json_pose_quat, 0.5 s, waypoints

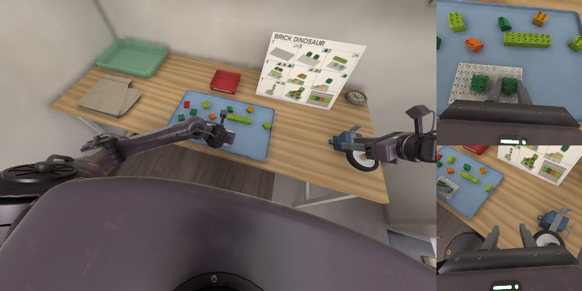R 448 -364 209, 48 32 -82, 56 -83 0, 44. L 487 75 33, 57 -5 -82, -8 -100 0, 30. Camera 113 14 635, 45 11 -88, 24 -97 0
{"right": {"position": [0.448, -0.364, 0.209], "rotation": [0.088, -0.911, -0.281, -0.289], "gripper": 0.044}, "left": {"position": [0.487, 0.075, 0.033], "rotation": [0.012, 0.952, -0.039, 0.302], "gripper": 0.030}}

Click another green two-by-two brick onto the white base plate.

{"right": {"position": [0.449, -0.364, 0.209], "rotation": [0.090, -0.911, -0.280, -0.288]}, "left": {"position": [0.487, 0.074, 0.033], "rotation": [0.012, 0.954, -0.042, 0.296], "gripper": 0.042}}
